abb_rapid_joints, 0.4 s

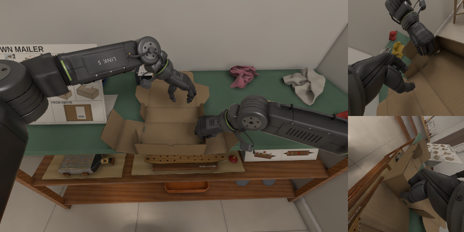R joints 72 58 -81 122 76 -48 -26, 466 -116 45, 34 -3 -94, 10 99 0, 0, tips 13 32 104, 16 42 105, 6 42 105, -11 38 102, -23 40 92. L joints 98 20 -97 77 -59 54 129, 558 -41 136, 15 -5 -99, 11 99 -3, 36, tips 12 -15 104, 16 -64 105, 4 -64 105, -11 -64 102, -23 -65 92. Torso joints 596. Base. Head -2 45. Camera 134 -3 488, 70 -2 -71, -3 -100 0
T_ROB_R: MoveAbsJ [72.4,57.8,-81.1,121.9,75.6,-48.5,-26.0], vmax, fine, tool0;
T_ROB_R: g_MoveTo 0.0;
T_ROB_R: Set_thumb [13.2,31.8,104.1];
T_ROB_R: Set_index [16.5,41.5,105.1];
T_ROB_R: Set_middle [5.5,41.5,105.2];
T_ROB_R: Set_ring [-10.9,37.8,101.7];
T_ROB_R: Set_little [-23.2,40.3,92.1];
T_ROB_L: MoveAbsJ [98.4,20.0,-96.8,76.6,-58.7,54.2,128.7], vmax, fine, tool0;
T_ROB_L: g_MoveTo 35.9;
T_ROB_L: Set_thumb [12.3,-15.0,103.9];
T_ROB_L: Set_index [16.3,-63.5,105.0];
T_ROB_L: Set_middle [3.7,-63.5,105.3];
T_ROB_L: Set_ring [-10.6,-63.7,102.0];
T_ROB_L: Set_little [-23.4,-65.4,91.5];
Set_torso [595.6];
Set_base [0.0,0.0,0.0];
Set_head [-1.7,45.3];

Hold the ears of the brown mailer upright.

T_ROB_R: MoveAbsJ [72.2,57.7,-81.3,121.8,75.2,-48.3,-26.0], vmax, fine, tool0;
T_ROB_R: Set_thumb [13.1,58.8,90.5];
T_ROB_R: Set_index [16.2,26.7,98.2];
T_ROB_R: Set_middle [3.9,30.5,98.4];
T_ROB_R: Set_ring [-9.4,35.0,100.3];
T_ROB_R: Set_little [-23.2,40.2,92.1];
T_ROB_L: MoveAbsJ [97.2,34.5,-95.3,78.9,-58.6,59.7,114.5], vmax, fine, tool0;
T_ROB_L: g_MoveTo 36.2;
T_ROB_L: Set_thumb [12.4,-15.4,103.9];
T_ROB_L: Set_index [17.2,-63.4,105.0];
T_ROB_L: Set_middle [3.8,-64.1,105.6];
T_ROB_L: Set_ring [-10.5,-63.8,101.9];
T_ROB_L: Set_little [-23.6,-65.5,91.6];
Set_base [0.1,-0.2,0.0];
Set_head [-1.6,45.3];
